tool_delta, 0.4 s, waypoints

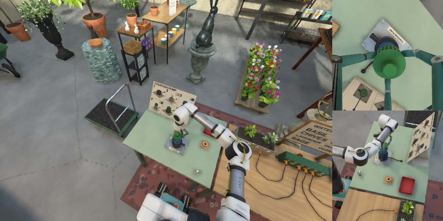R 87 953 458, 0 100 0, -97 0 24, 63, tips 0 -35 198, 35 21 199, -33 20 199. Base. Camera 1106, 0 80 59, 100 0 0

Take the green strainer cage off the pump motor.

R480588492500500520485t500542485i443466474m557468473 B500500500
